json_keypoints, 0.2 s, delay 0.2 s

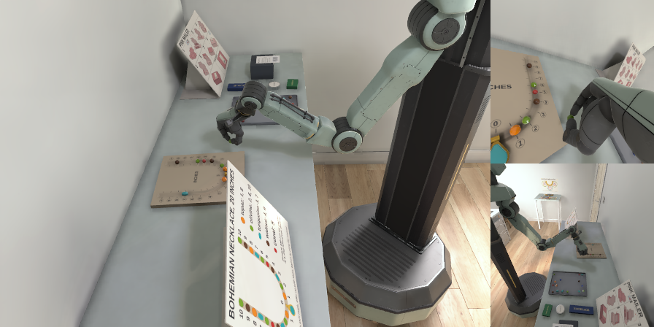R 492 -433 63, -1 0 -100, 3 -100 0, 1, tips 23 39 129, 24 67 131, 8 53 81, -13 50 71. Base. Camera 1071 451 859, -44 -62 -65, -77 63 -8
{"arm": {"points": [493.3, -432.7, 182.8, 492.0, -422.1, 62.7, 492.6, -443.4, 62.8], "thumb": [22.6, 39.4, 129.0], "index": [24.4, 67.1, 131.5], "middle": [8.5, 52.5, 80.7], "ring": [-13.2, 49.8, 71.3]}, "base": [0.0, 0.0, 0.000]}

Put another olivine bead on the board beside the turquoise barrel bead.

{"arm": {"points": [589.1, -399.2, 181.3, 588.8, -388.8, 61.3, 589.8, -409.2, 61.3], "thumb": [23.0, 42.7, 127.5], "index": [25.6, 64.2, 129.8], "middle": [8.4, 52.5, 80.6], "ring": [-13.2, 49.8, 71.2]}, "base": [0.3, 0.0, 0.000]}
